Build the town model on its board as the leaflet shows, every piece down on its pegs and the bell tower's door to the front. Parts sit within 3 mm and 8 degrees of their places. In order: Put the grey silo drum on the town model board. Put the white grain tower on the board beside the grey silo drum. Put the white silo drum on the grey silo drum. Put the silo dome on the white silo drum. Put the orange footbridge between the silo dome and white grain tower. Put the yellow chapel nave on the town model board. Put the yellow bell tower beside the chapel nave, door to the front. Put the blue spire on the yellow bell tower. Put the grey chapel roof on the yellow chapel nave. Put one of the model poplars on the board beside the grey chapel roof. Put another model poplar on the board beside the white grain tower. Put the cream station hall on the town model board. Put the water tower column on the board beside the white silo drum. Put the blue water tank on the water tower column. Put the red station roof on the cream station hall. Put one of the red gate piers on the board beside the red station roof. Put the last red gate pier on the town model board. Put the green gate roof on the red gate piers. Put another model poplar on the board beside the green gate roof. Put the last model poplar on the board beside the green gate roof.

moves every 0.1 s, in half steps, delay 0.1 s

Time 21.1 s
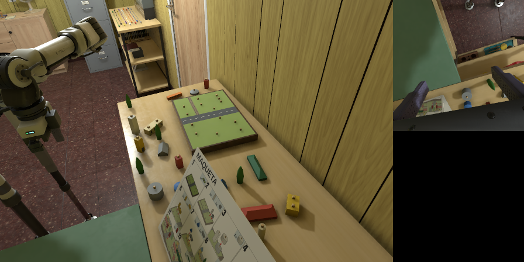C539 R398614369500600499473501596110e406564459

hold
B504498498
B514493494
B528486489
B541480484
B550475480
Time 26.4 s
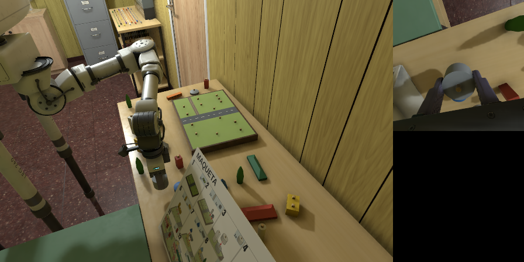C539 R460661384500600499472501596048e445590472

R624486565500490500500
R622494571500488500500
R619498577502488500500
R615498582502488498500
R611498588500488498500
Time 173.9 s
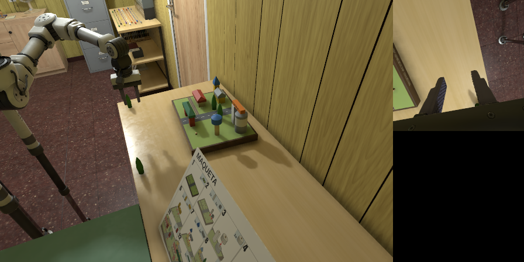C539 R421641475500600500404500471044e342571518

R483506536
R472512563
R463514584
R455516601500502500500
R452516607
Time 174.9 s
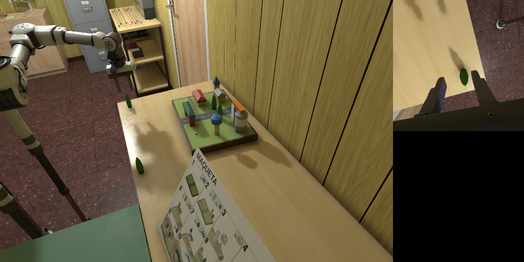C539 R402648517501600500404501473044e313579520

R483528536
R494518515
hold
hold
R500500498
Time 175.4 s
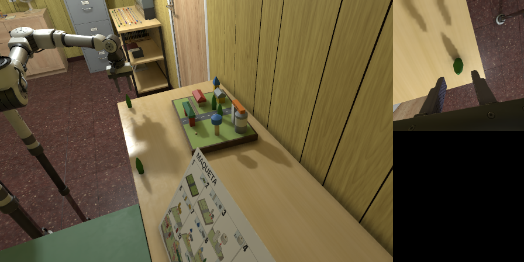C539 R399653524501600500404501473044e309582520

hold
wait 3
R502500498
hold
R500500500
hold
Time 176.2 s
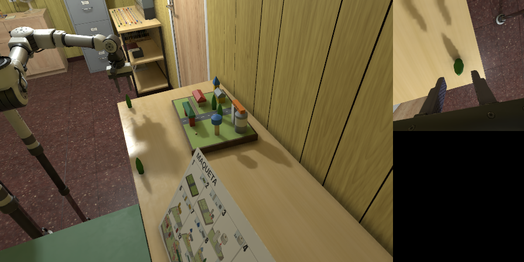C539 R399653524501600500404501473044e310582520

R500510502
R500530502
R500556502
R500578500
R500582500500500498500
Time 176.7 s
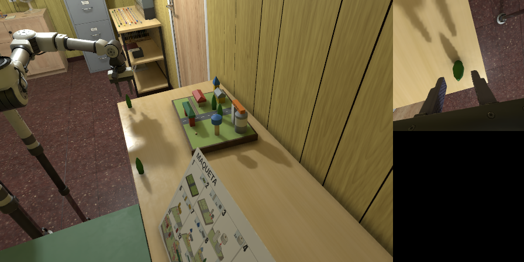C539 R399663524500600500404500473044e310587521

R500568500
R500542500500500500460
R500520500500500500460
R500504500500500500460
hold
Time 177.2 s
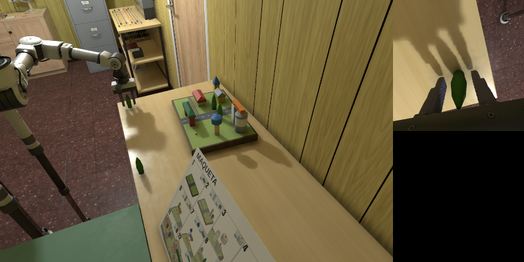C539 R399673524501600500404501473031e311592521

R500498500500500500468
hold
R502492500
R508476497
R531466492
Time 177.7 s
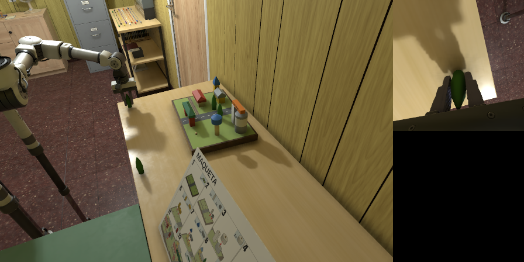C539 R399672524501600500404501473022e311592521

R565466482
R594472472
R611476466
R619478465
R621480465
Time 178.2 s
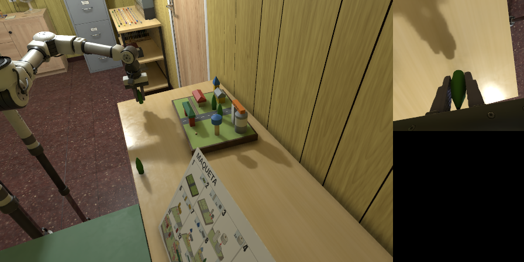C539 R420664518501600500404501473022e328589523

R624482464
R624482464500498498500
R622482463
R621482465
R615484467
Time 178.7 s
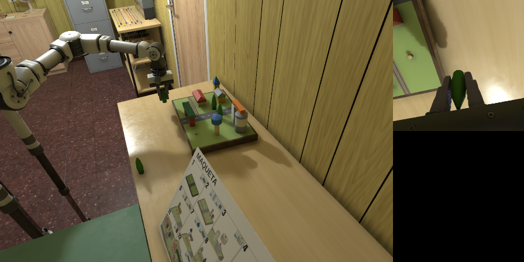C539 R454659508501600499404501472022e365590516

R601486471502500500500
R575498480
R544512490
R519518496
R506510501
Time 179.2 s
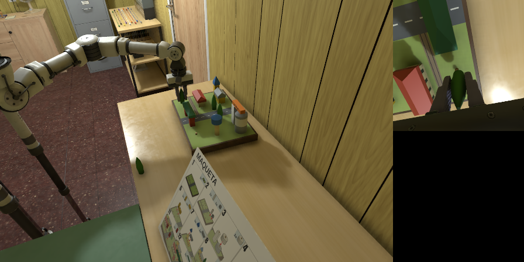C539 R471659503501600500404501472023e381592507

R502504500
hold
hold
R500508500498500500500
R500514498
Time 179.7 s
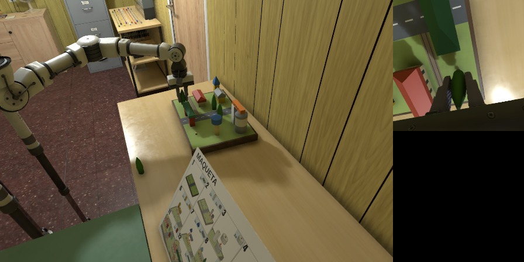C539 R472660503501600500404501472023e382593507

R500516498498500498500
R500512500
R500512502
R500512500
R500514500
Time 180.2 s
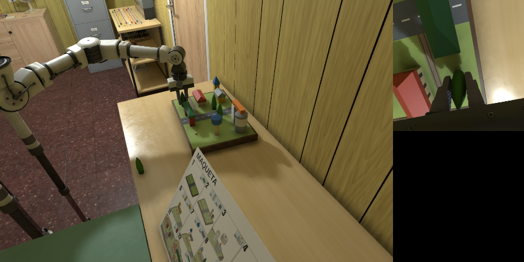C539 R472663503502600499404502472023e381595508

R500512500
R500508500
hold
hold
R500504500500500502516
hold
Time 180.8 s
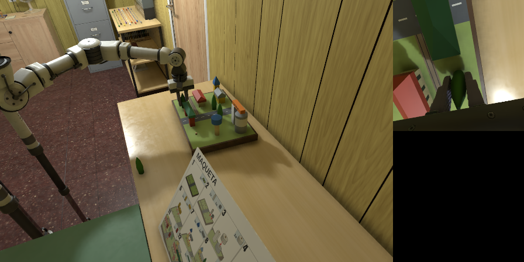C539 R472665503502600499404502472023e381595508

hold
hold
hold
hold
R500488500
R500470500
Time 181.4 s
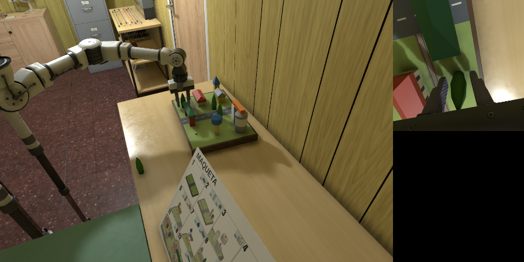C539 R472665503501600499404501472039e382596507

R498442500
R498416500
R495414489
R487434472
R477462443500500500506
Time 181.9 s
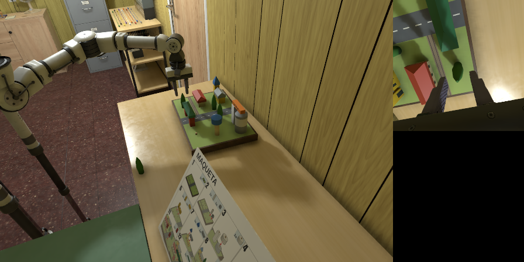C539 R471649501501600499404501472039e381588507

R465484413
R458498388
R453506379
R451508377
R452508375
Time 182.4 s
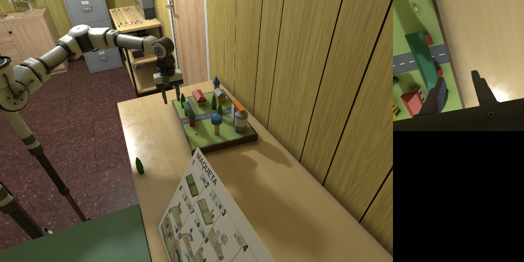C539 R461646476502600499404501472045e376582509

R452508375
R452508375
R451508377500500500500
R451508377
R451508377e547502464
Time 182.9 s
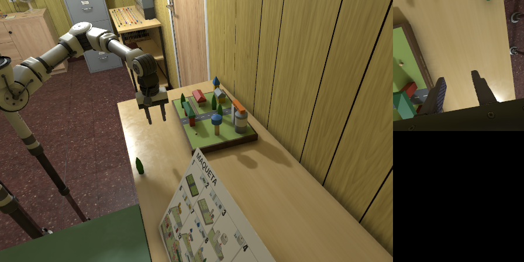C539 R449648445502600500404502472045e380579505

R451510377500502502500e552502458
R453510379
R456512385
R463516409
R475524440
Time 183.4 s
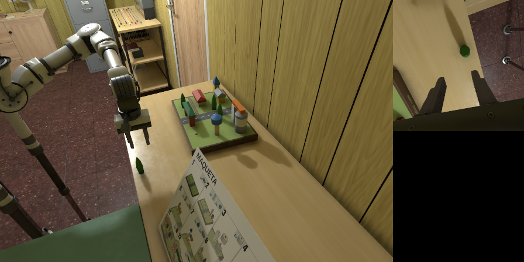C539 R437651414501600500404501473045e394578494

R488522470
hold
R500502498
hold
hold
R500518500
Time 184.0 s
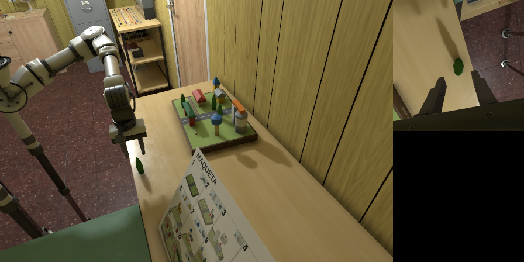C539 R434654408501600500404501473045e398580489

R500540500
R500564500
R500576500
R500572500
R500554500500500500460
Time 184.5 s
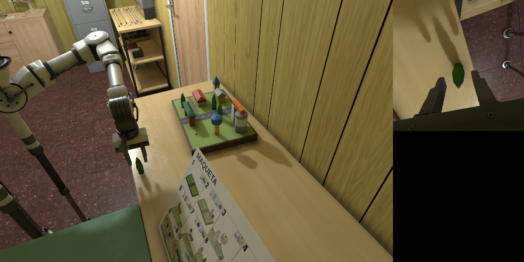C539 R435666408501600500404501473045e400585489

R500528500500500500460
R500510500500500500460
hold
R500498500500500500466
hold
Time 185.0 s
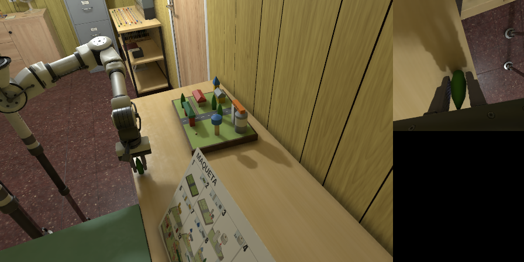C539 R435673408501600500404500473023e401589488

R502496500
R505484505
R517468512
R542462536
R571466558
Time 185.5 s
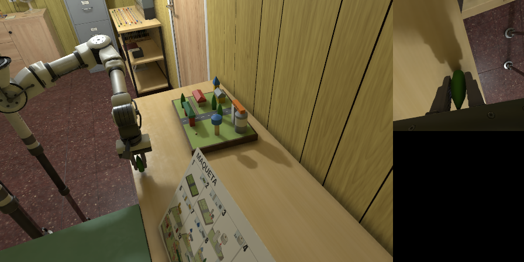C539 R436670409501600500404501473023e400587489

R593472573
R601476580
R602478582
R604478584500498498500
R604478584
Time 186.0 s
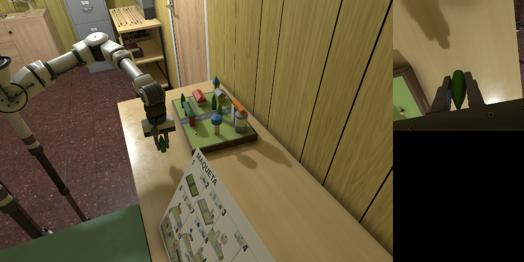C539 R458662427500600499404500473023e398586492

R604478582
R595482573
R581488563
R553504543
R529516522
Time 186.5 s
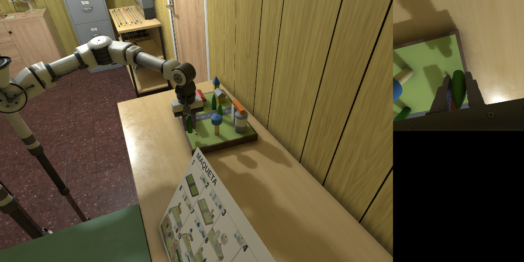C539 R483657447501600499404500472023e402589487

R511516507
R504508501
hold
hold
R498508498
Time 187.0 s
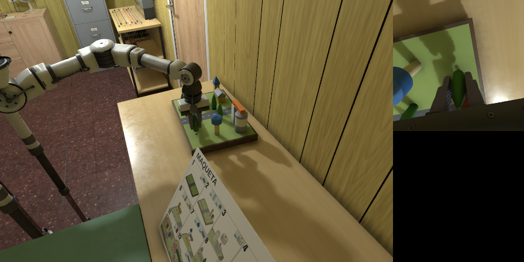C539 R487660450501600500404501472023e404591485

R498514498
R500516498
R500512500
R500512500
R500512500
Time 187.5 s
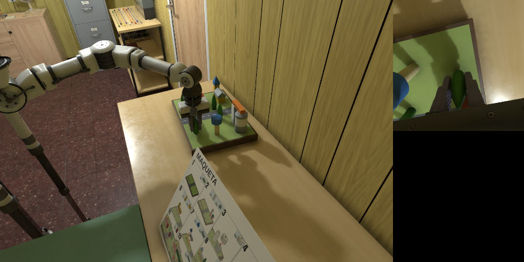C539 R487663450501600500404501472023e404592485

R500514500500500502500
R500516498
hold
R500504500
hold
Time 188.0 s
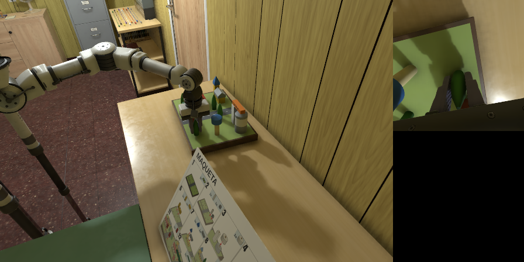C539 R487665450501600500404501472023e404594484

hold
R500504500500500500516
hold
hold
hold
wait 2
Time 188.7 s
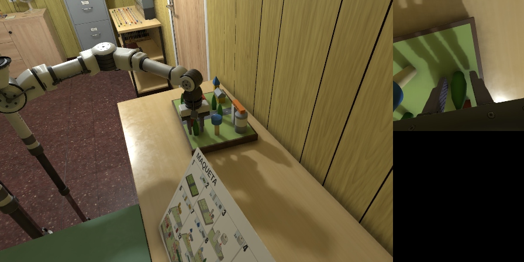C539 R487665450501600500404501472039e404594484

R500490500
R500472500
R498444500
R496416499
R480402497500500500535
R452402496
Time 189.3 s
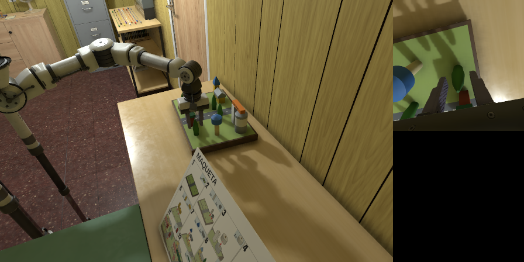C539 R486655450501600500404501472039e403589485

R424412492
R404424492
R396438491
R399448489
R414464491
